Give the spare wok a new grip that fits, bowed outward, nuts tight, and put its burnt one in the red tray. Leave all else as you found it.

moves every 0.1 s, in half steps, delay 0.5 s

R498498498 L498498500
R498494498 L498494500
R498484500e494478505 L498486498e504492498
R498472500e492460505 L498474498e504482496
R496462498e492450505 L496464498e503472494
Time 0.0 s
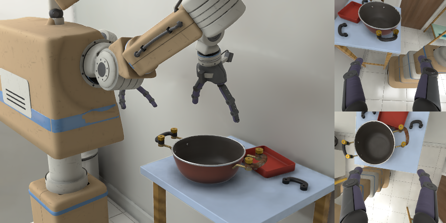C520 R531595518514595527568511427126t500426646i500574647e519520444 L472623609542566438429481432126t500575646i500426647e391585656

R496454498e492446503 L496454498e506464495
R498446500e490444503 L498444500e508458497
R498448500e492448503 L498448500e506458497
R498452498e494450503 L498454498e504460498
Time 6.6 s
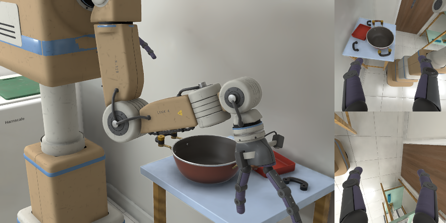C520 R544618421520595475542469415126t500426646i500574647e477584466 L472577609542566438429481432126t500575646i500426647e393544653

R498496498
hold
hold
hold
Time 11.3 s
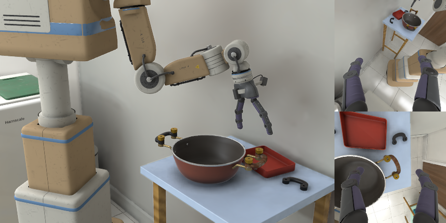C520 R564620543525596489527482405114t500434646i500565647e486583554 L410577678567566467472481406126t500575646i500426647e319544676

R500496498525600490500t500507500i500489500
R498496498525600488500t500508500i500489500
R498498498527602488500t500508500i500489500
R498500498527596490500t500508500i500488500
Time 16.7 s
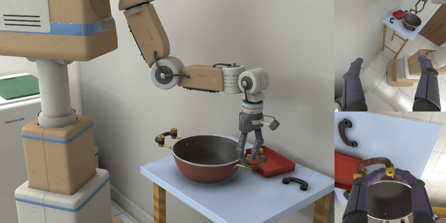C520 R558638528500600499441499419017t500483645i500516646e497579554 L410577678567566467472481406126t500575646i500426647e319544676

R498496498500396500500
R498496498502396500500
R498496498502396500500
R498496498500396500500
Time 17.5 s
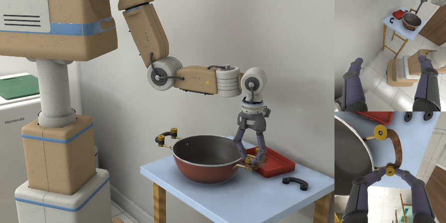C520 R558638527500600500580500441017t500483645i500516646e497580555 L410577678567566467472481406126t500575646i500426647e319544677

R496496498502398500500
R498496498502396500500
R498494500500396502500
R498494500500396500500
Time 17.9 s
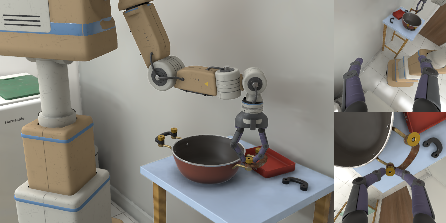C520 R558638527500600499599500515017t500483645i500516646e498579554 L410577678567566467472481406126t500575646i500426647e319544677

R498496498500396500500
R498496498500396500500e509490485
R498494498500398500500e505494494
R498496498500394500500e502498500
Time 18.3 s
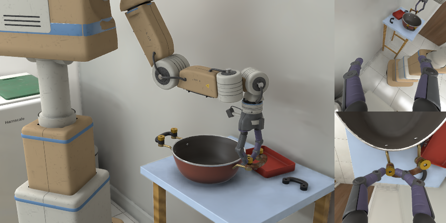C520 R558638528500600500561500580017t500483645i500516646e501577552 L410577678567566467472481406126t500575646i500426647e319544677

R498496498500396500500e502500502
R498494498500396500500e502500502
R498496498500394500500e500500502
R498496498498396500500e500500500
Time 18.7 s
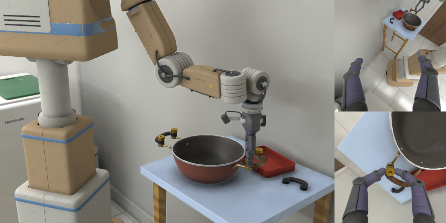C520 R558638528501600500487500599017t500483645i500516646e503575549 L410577678567566467472481406126t500575646i500426647e319544676

R498494498498394500500e502498500
R498494498500402500500
R498496498500438500500e504496496
R498496498500476500500
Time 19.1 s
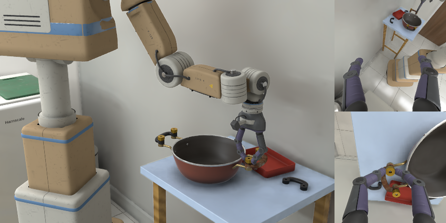C520 R558638528500600500421500562017t500483645i500517646e503575549 L410577678567566467472481406126t500575646i500426647e319544677

hold
hold
hold
hold
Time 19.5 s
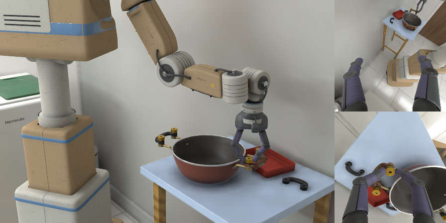C520 R558638527500600499400500502017t500483645i500516646e504575548 L410577678567566467472481406126t500575646i500426647e319544677

R498494500
hold
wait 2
Rt500509497i500488496
R496496498500502498500t500501500i500499500
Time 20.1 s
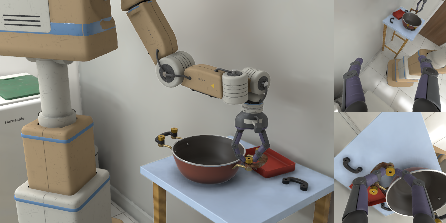C520 R558638527500600499400500500017t500483645i500516646e504575548 L410577678567566467472481406126t500575646i500426647e319544677

Rt500498500i500502500
R496496500502510500500t500496500i500504500
R498496500502548500500t500496499i500504499
R498496498500588500500
R496498498500606500500t500498500i500503500
R498498500500610500500
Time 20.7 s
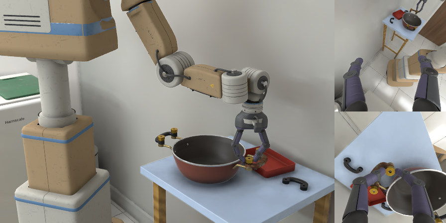C520 R558637527501600499400501501021t500481646i500518647e504575548 L410577678567566467472481406126t500575646i500426647e319544676

R498496500500608500500i500502501
R498496498500610500500
R498498498500610500500t500499500
R498498500500608500500
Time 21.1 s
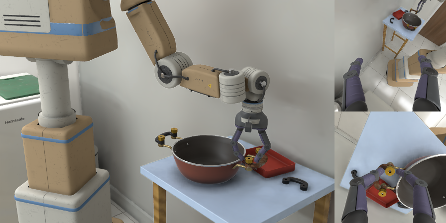C520 R558637528500600500415500553028t500477645i500522646e502577552 L410577678567566467472481406126t500575646i500426647e319544677

R498496500498608498500
R498496498498608500500
R498496498500608500500
R498498498500610498500
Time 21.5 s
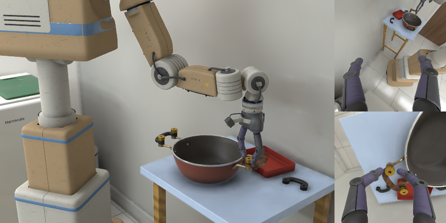C520 R558637528500600500481500598031t500476646i500524647e499579554 L410577678567566467472481406126t500575646i500426647e319544677

R498498498500610498500
R498498498500608500500
R498496498500608500500
R498496498500610500500
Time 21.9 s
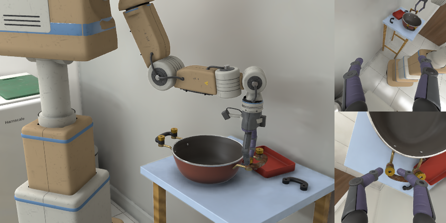C520 R558637528500600500558500581032t500475646i500524647e497580555 L410577678567566467472481406126t500575646i500426647e319544677

R498498498500610500500
R498498498500610500500
R498496500500610498500
R498496500500608498500
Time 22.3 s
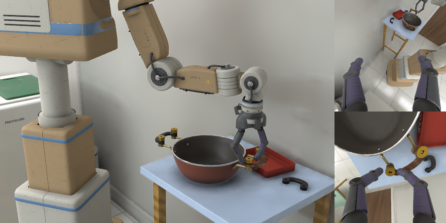C520 R558637528500600500599500512032t500475646i500524647e496580555 L410577678567566467472481406126t500575646i500426647e319544677

R498496498500610500500
R498498498500610500500
R498498498500608500500
R496498498500608500500
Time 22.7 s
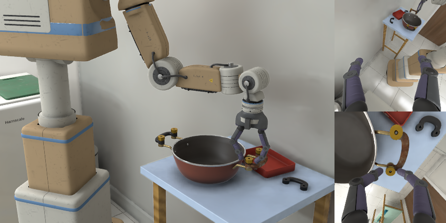C520 R558637528500600500577500436032t500475646i500524647e497580554 L410577678567566467472481406126t500575646i500426647e319544677

R498496498500608500500
R498496500500610500500
R498496500500610500500
R498498498500610500500e518490502
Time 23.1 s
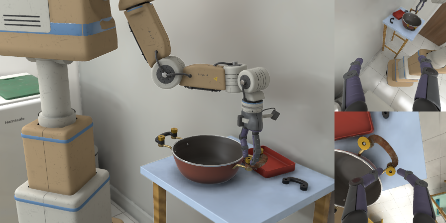C520 R558637528500600500514500401032t500475646i500524647e499579554 L410577678567566467472481406126t500575646i500426647e319544677

R498496498500610500500e508496501
R498496500500610500500e500500500
R498498498500610500500e502500500
R496498498502604500500e502500502
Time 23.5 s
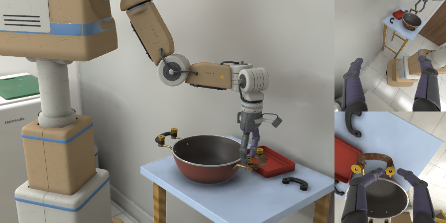C520 R558637528500600500430500428032t500475646i500524647e504576554 L410577678567566467472481406126t500575646i500426647e319544677

R498496500502582500500e498500500
R498496500500554500500
R498498498500532500500
R498498498500518500500
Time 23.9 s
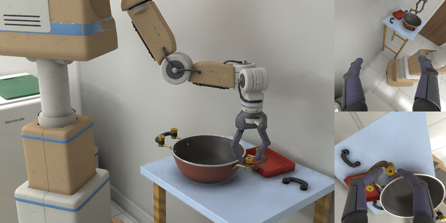C520 R558637528500600499400500503032t500475646i500524647e505576554 L410577678567566467472481406126t500575646i500426647e318544676

R498498498500508500500e494504499
R498496498
hold
hold
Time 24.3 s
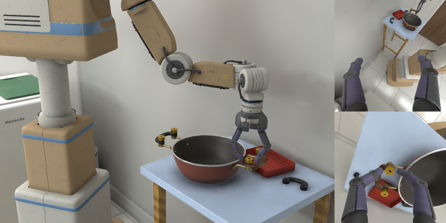C520 R558637528500600500411500546032t500475646i500524647e506575554 L410577678567566467472481406126t500575646i500426647e319544676

hold
hold
R498498498500502500500
hold
